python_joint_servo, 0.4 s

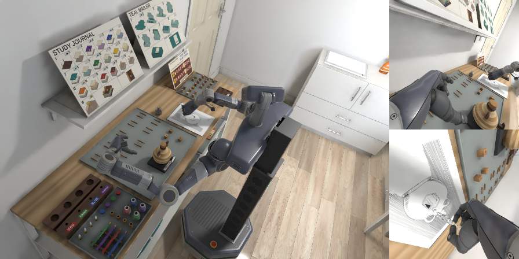R joints 51 61 -75 104 50 -72 -69, 556 -188 61, 71 -35 -62, 3 89 -46, 0, tips 19 35 107, 20 55 108, 7 44 64, -10 43 57, -22 41 52. L joints 71 79 -50 52 122 -101 -13, 475 409 246, -17 -76 -63, -93 33 -14, 59, tips 15 3 124, 15 -97 126, 6 -44 74, -10 -41 66, -21 -40 59. Torso joints 473. Base. Camera -193 1053 1321, 33 -63 -70, -80 -58 15
right.servo_j([0.887, 1.066, -1.318, 1.817, 0.869, -1.259, -1.201])
right.gripper.move(0.000)
right.move_thumb(0.019, 0.035, 0.107)
right.move_index(0.020, 0.055, 0.108)
right.move_middle(0.007, 0.044, 0.064)
right.move_ring(-0.010, 0.043, 0.057)
right.move_little(-0.022, 0.041, 0.052)
left.servo_j([1.233, 1.381, -0.872, 0.914, 2.132, -1.759, -0.225])
left.gripper.move(0.059)
left.move_thumb(0.015, 0.003, 0.124)
left.move_index(0.015, -0.097, 0.126)
left.move_middle(0.006, -0.044, 0.074)
left.move_ring(-0.010, -0.041, 0.066)
left.move_little(-0.021, -0.040, 0.059)
torso.move(0.473)
base.move(0.000, 0.000, 0.000)

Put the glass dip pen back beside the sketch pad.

right.servo_j([0.822, 1.122, -1.263, 1.754, 0.912, -1.277, -1.204])
right.gripper.move(0.001)
right.move_thumb(0.020, 0.039, 0.105)
right.move_index(0.020, 0.052, 0.106)
right.move_middle(0.007, 0.045, 0.065)
right.move_little(-0.021, 0.041, 0.052)
left.servo_j([1.233, 1.380, -0.872, 0.915, 2.132, -1.759, -0.224])
left.move_thumb(0.015, 0.004, 0.125)
left.move_ring(-0.010, -0.040, 0.065)
